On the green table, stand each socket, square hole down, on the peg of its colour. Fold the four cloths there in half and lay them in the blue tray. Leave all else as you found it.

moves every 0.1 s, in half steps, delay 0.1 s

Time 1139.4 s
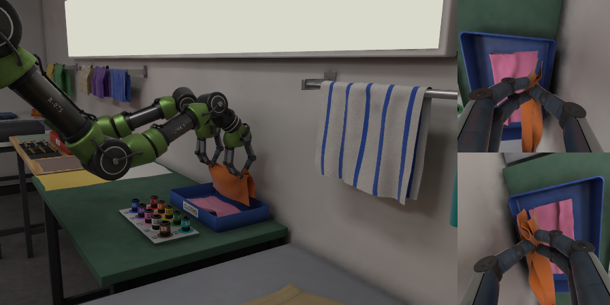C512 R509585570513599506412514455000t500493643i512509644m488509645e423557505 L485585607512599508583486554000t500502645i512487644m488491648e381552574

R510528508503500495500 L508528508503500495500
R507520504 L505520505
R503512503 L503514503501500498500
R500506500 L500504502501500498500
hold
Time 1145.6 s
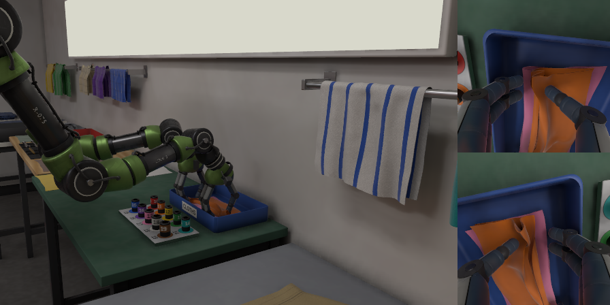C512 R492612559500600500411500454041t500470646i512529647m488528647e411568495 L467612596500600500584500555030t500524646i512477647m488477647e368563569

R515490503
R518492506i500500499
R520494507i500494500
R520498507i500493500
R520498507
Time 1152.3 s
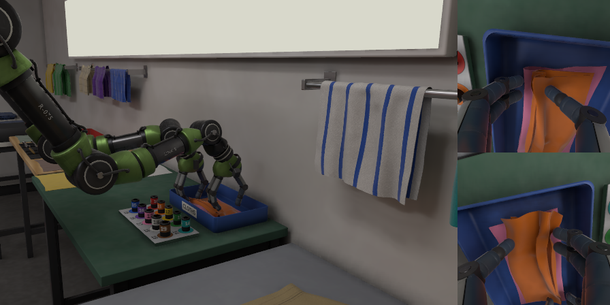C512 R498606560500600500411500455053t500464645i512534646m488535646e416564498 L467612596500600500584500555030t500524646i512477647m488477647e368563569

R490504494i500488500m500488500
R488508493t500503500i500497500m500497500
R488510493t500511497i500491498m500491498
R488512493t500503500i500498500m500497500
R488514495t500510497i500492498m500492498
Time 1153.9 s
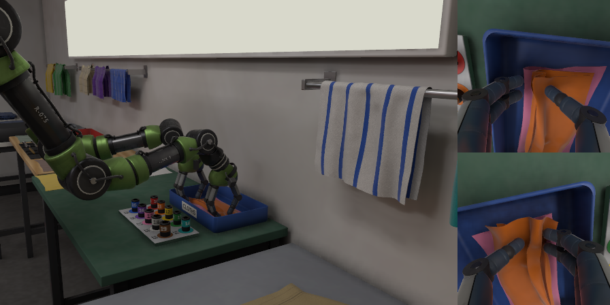C512 R495612558500600500411500455026t500478645i512521647m488521647e412567495 L467612596500600500584500555030t500524646i512477647m488477647e368563569

Rt500505500i500495500m500495500
Rt500505500i500495500m500495500
Rt500505500i500495500m500495500
Rt500505500i500495500m500495500
Rt500505500i500495500m500495500
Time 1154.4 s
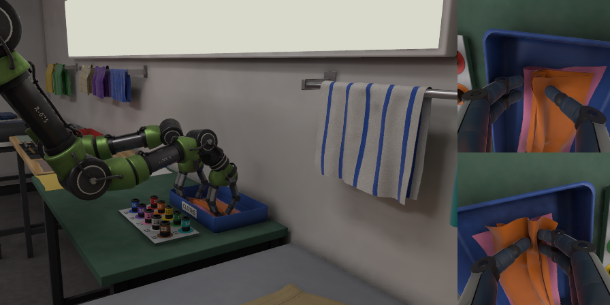C512 R495612558500600500411500455008t500487645i512513647m488513647e412567495 L467612596500600500584500555030t500524646i512477647m488477647e368563569

Rt500505500i500495500m500494500
Rt500505500i500495500m500494500
Rt500505500i500495500m500494500
Rt500505500i500495500m500494500
Rt500506499i500494499m500494499
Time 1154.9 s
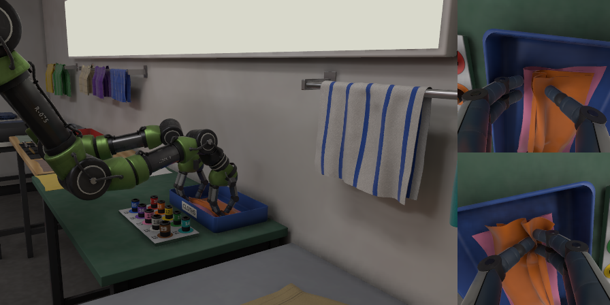C512 R495612558500600500411500455000t500493646i512507647m488506648e412567495 L467612596500600500584500555030t500524646i512477647m488477647e368563569

Rt500507497i500495498m500494497
Rt500517491i500487494m500486493
Rt500525485i500480489m500479489
Rt500527483i500477488m500477487
Ri500478488
hold
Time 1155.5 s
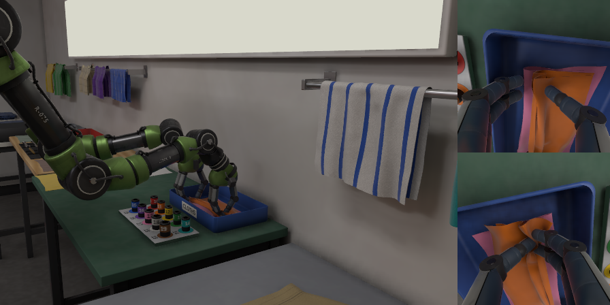C512 R495612558500600500411500455000t500495646i512505647m488505647e412567495 L467612596500600500584500555030t500524646i512477647m488477647e368563569

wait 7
R498496500
R498492500
R499486502
R501482504
R501476506500498500500
R504474507
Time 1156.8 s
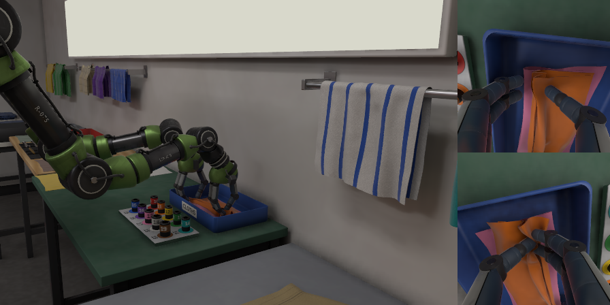C512 R495610559500600500411501455000t500495646i512505647m488505647e413567496 L467612596500600500584500555030t500524646i512477647m488477647e368563569

R504472507
R502472508
R502470508
R502470508
R503474505
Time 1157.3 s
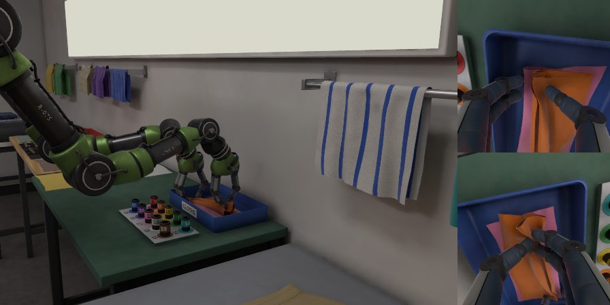C512 R496604561500600500411500454000t500495646i512505647m488505647e415565498 L467612596500600500584500555030t500524646i512477647m488477647e368563569

R503476505
R501482504499500502500
R500486502
hold
hold
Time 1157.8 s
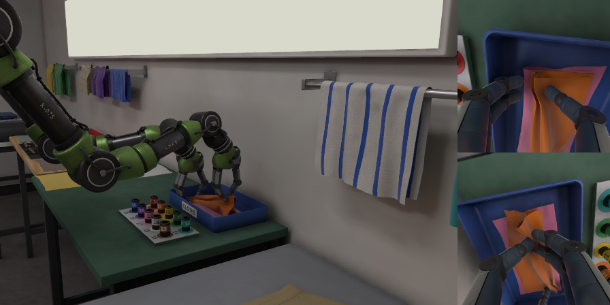C512 R497600562499600500411499454000t500495646i512505647m488505647e417563499 L467612596500600500584500555030t500524646i512477647m488477647e368563569

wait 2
R498496500
R499494502
R501490504
R503484505501500498500
R504480509
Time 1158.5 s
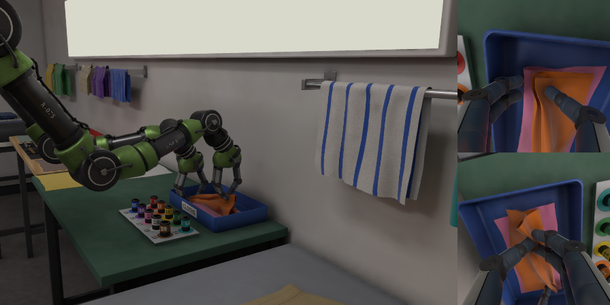C512 R498599562499600500411499454000t500495646i512505647m488505647e417563500 L467612596500600500584500555030t500524646i512477647m488477647e368563569

R505476511
R507476511
R507476511
R506480509
R504480509
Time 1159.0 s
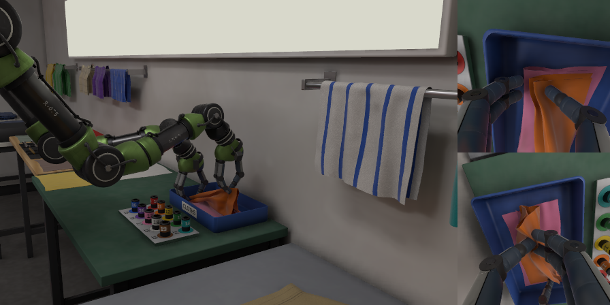C512 R499594565500600500411500454000t500495646i512505647m488505647e419561502 L467612596500600500584500555030t500524646i512477647m488477647e368563569

R503484505
R501488504500502498500
hold
hold
R498498500500500500500
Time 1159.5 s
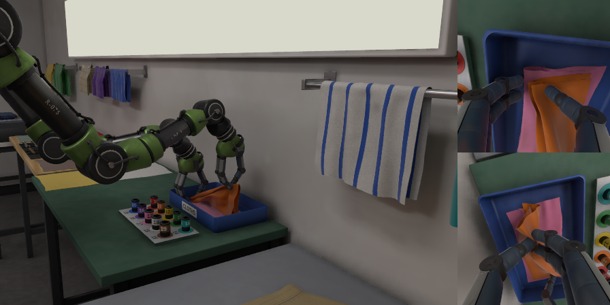C512 R500592566501600500411501455000t500495646i512505647m488505647e421560503 L467612596500600500584500555030t500524646i512477647m488477647e368563569

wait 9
L500498500t500504500i500496500m500496500
R498498499 L502496500500498500500
L505492497
L509490496500496500500
L513488493500494498500
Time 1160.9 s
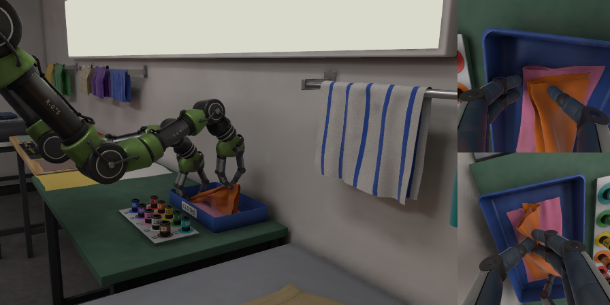C512 R500592566501600500411501455000t500495646i512505647m488505647e421559504 L468612596500600500583500555037t500528646i512474647m488473647e368563569

L514488490500490498500
L513490487500488500500
L513494485500488500500
L512496483500488500500
L511496485500490500500
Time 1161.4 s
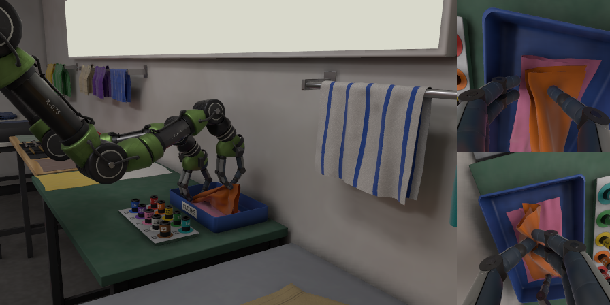C512 R500592566501600500411501455000t500495646i512505647m488505647e421559503 L471610593500600500579500561038t500528646i512473647m488473647e372560568

L505496488500492500500
L502498493500494500500
hold
hold
hold
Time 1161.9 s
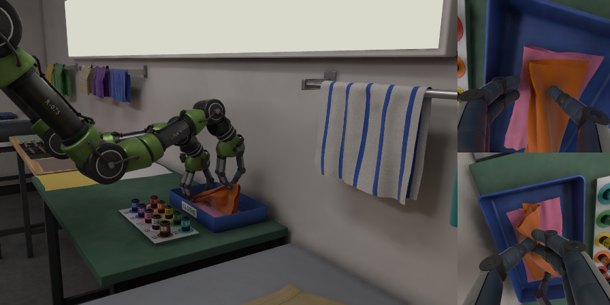C512 R500592566501600500411501455000t500495646i512505647m488505647e421559503 L473610591500600500575500566038t500528646i512473647m488473647e374559567

L500500500t500495500i500505500m500505500
L502502501t500494500
L503504503t500494500i500505500m500506500
L503504503t500494500i500505500m500506500
Lt500494500i500505500m500506500
L500500502t500494500i500505500m500506500
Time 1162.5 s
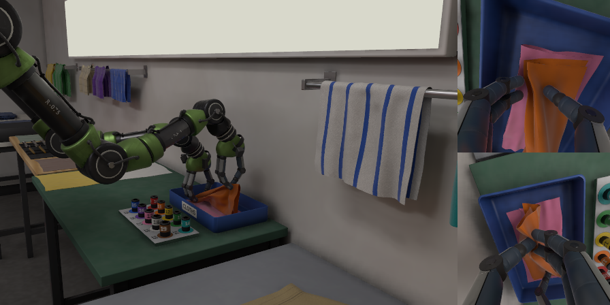C512 R500592566501600500411501455000t500495646i512505647m488505647e421559503 L474610592500600500575500566025t500521646i512479647m488479647e375558567

Lt500494500i500505500m500506500
Lt500494500i500505500m500506500
Lt500494500i500506500m500506500
Lt500494500i500506500m500506500
Lt500494500i500506500m500506500
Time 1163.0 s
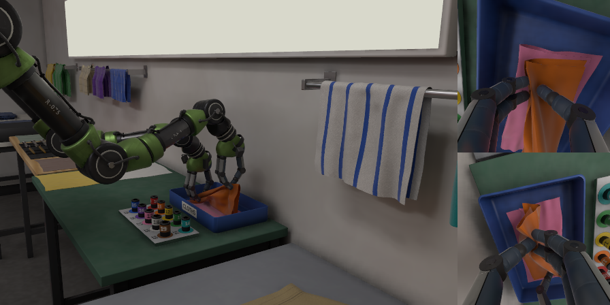C512 R500592566501600500411501455000t500495646i512505647m488505647e421559503 L474611592500600500575500566007t500512646i512487647m488488647e375558568

Lt500494500i500506500m500506500
Lt500494500i500506500m500506500
Lt500494499i500506499m500507499
Lt500497499i500508499
Lt500491496i500507497m500508496
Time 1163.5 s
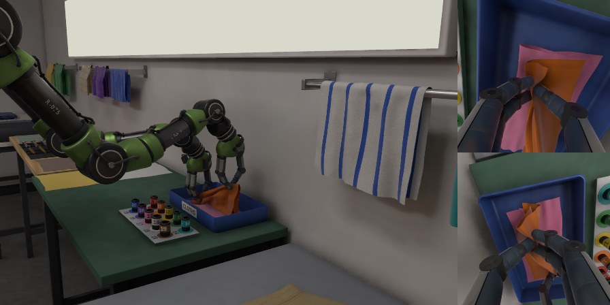C512 R500592566501600500411501455000t500495646i512505647m488505647e421559503 L474611592500600500575500566000t500507647i512492648m488493649e375558568

Lt500481490i500514493m500515492
Lt500473484i500520489m500522489
Lt500471482i500521488m500523487
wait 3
L498496500m500523488
R500494500 L500492502
R500490500 L501484504500502498500
R500488502 L501476506
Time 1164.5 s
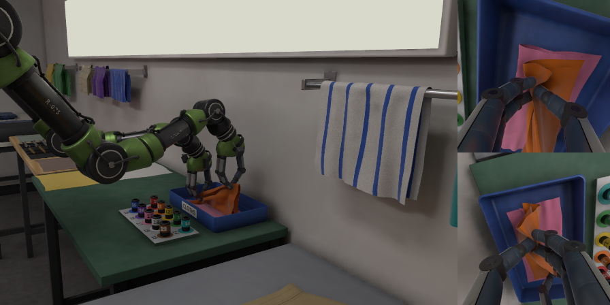C512 R500592566501600500411501455000t500495646i512505647m488505647e421559504 L475610592500600500575500566000t500506646i512495647m488494648e375558568

R500486502501500498500 L504470507501504498500
R500482502 L504466509
R500482502501500498500 L506464509501504498500
R501482504501500498500 L507462511501504498500
R501482504 L507462511501504498500
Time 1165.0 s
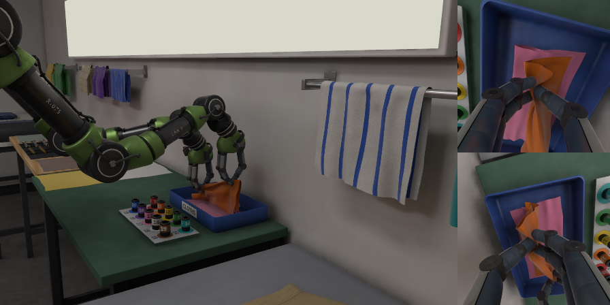C512 R501589566502600501411502455000t500495646i512505647m488505647e421559504 L476603594502600501577498564000t500506646i512495647m488494648e376557568

R501482504501500498500 L505464511502504500500
R500482502 L505464511502504500500
R500482502501500498500 L505464511501504498500
R500480502 L504464509501504498500
R500482502501500498500 L504464509501504498500
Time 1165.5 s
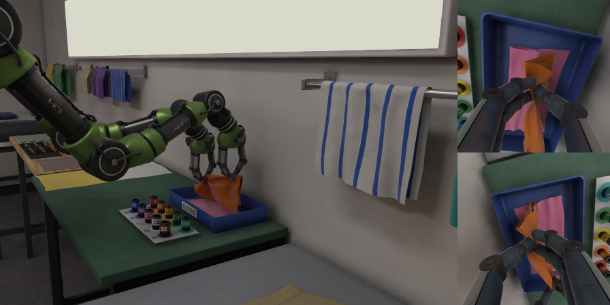C512 R502585567503600502411504455000t500495646i512505647m488505647e422558505 L478596596503600502579497561000t500506646i512495647m488494648e378555570

R501482504 L506462509501504498500
R501482504501500498500 L507462511501504498500
R501482504 L506462509501504498500
R500482502501500498500 L504464509501504498500
R502482501 L504464509501504498500
